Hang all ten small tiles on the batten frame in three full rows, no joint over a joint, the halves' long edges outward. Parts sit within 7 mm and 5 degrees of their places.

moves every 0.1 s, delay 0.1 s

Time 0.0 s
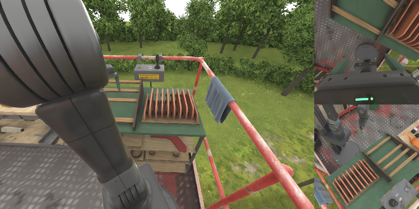C540 R438582368500600500588500547110e472509284

hold
B501503495
B503509482
B506518464
B508526449
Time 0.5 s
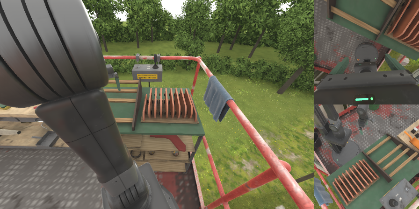C540 R438582368500600500588500547110e472509283

R498500499 B510531439
B511532435
B511531437
B510528444
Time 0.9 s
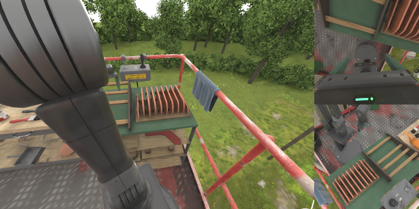C540 R438582368500600500588500547110e473509284

B508522456
B505514472
B502506489
hold
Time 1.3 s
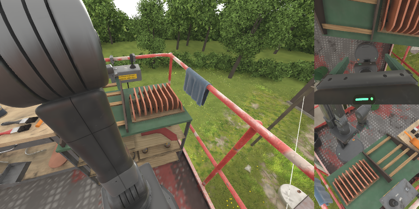C540 R439582368500600500588500547110e473509284

hold
hold
hold
R500500500500500500460
R502504501503500502460
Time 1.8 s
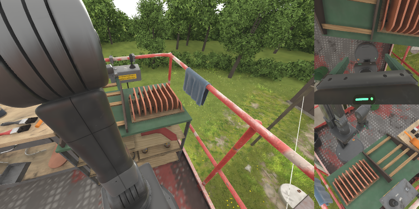C540 R438582368500600500588500547110e472509283

R504508502506501504460
R508515503510501506460
R510521505514501507460
R512523506516502508460
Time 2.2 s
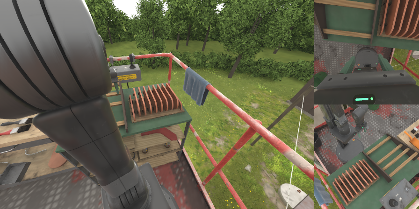C540 R441587370493599511588501547067e474509280

R512524507516502508500
R512526509517502508500
R513527510517502507500
R514527510517502507500
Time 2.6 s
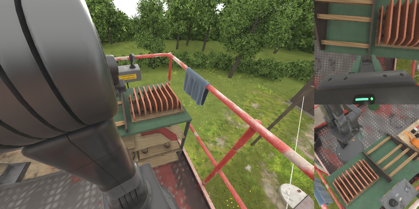C540 R446598374482592535590500544030e478509271

R515529511517503506500
R515530512517504505500
R515530512516504505500
R515530512515504504500
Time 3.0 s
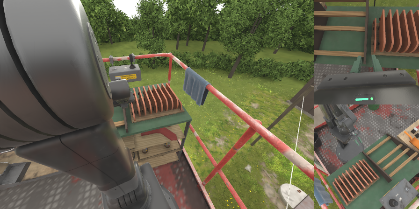C540 R452611378477578558592498540030e478509271

R516530513514504503500
R516530514512504503500
R517530515511504503500
R517530515511504503500
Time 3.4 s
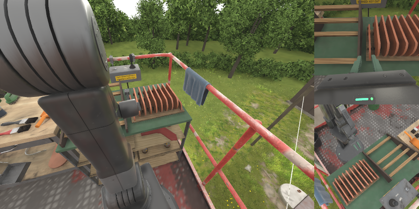C540 R459624384477565573594496534030e472509287

R515531514510503504500
R514530515510502505500
R513529515510501506500
R513527515510500506500
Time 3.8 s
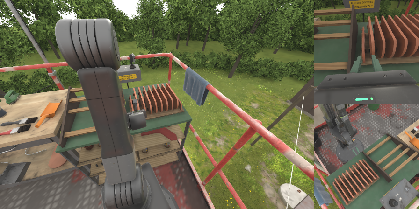C540 R465637390476552582595497530030e467516318

R511524513510500505500
R508517510508501503500
R505510506506501502500
R502504502
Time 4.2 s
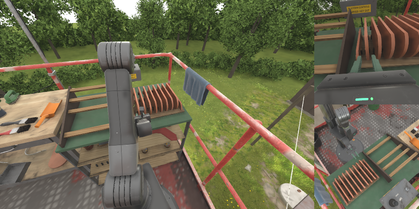C541 R470647395474540588596500529030e469532346

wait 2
R500499499
hold
R500499499
R500498498
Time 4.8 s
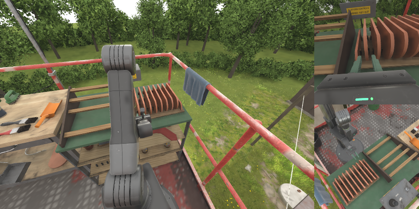C540 R470648396473538588596500529030e469535350

hold
R500499499
hold
hold
R496499511
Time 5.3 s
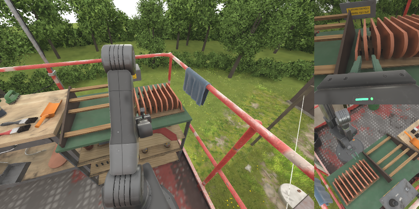C540 R470647396473538588596500529030e469535350

R492498524
R488498535
R487499541
R487499542
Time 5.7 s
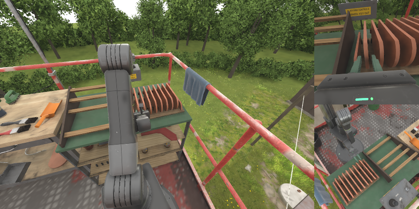C540 R466647408473538588596500529030e467534349

R488499538
R491499528
R494499519500500500470
R497499509
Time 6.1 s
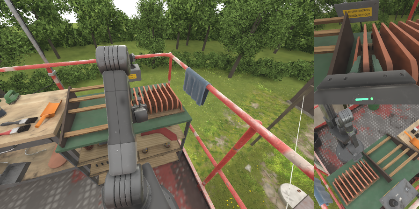C541 R462647422473538588596500529030e464536350

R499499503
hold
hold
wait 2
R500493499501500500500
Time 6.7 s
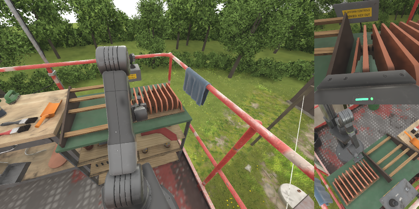C540 R461647424474538588596500529012e464536351

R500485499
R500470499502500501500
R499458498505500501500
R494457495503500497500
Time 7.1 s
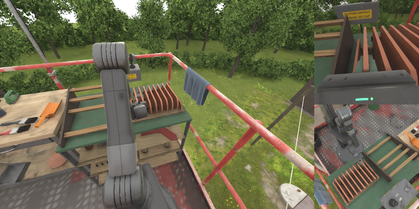C541 R462641424473538589596500529013e465531345

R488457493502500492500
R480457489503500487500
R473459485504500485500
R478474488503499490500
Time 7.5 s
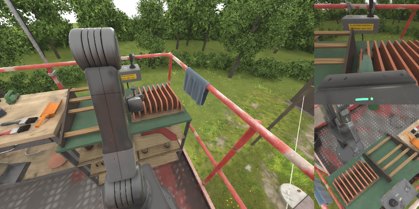C540 R457622422478537590595488528000e463520325

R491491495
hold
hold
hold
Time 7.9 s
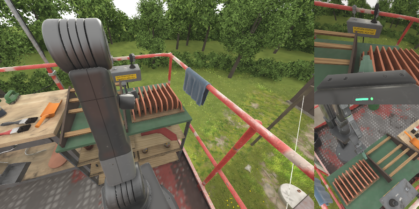C540 R451616419480536591593479529000e462516316

R502500494500500501530
R505503487499500503500
R512512476499500504500
R518522466499500505500
